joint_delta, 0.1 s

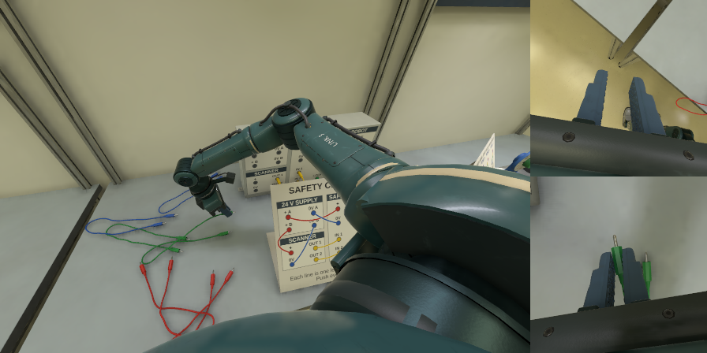R joints 89 26 -118 78 88 -83 159, 495 -233 77, -12 -36 -93, -96 29 1, 10. L joints 72 111 -46 131 101 -81 26, 325 417 367, 46 1 -89, 1 -100 0, 25. Torso joints 496. Base. Head -41 40. Camera 94 -55 583, 58 -50 -64, -65 -76 0

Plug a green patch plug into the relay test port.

R520635555583524578487490 L500500499500499500500500
